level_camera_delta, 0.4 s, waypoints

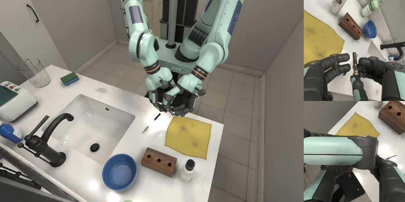R 64 519 440, 38 91 -16, -87 30 -38, 12, tips 0 3 167, 15 33 181, -15 41 181. L 67 520 390, -56 71 -42, -74 -66 -13, 20, tips 0 22 158, 15 -21 159, -15 -21 159. Camera 649, -2 75 66, 100 3 0

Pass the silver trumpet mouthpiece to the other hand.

R500500500500500500488t500507496i500490498m500485497 L499501499500500500499t500499501i500501501m500501501
